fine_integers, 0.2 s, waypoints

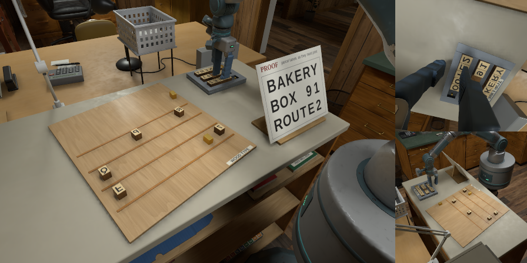R 675 -191 74, 1 0 -100, 99 -15 1, 34. Base. Camera 140 489 514, 51 -55 -66, -72 -70 3
67531,-19119,7400,23797,20380,106,3361,0,0,0

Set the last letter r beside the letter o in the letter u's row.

66154,-1970,7110,22083,22381,47,3306,-6,-49,-4
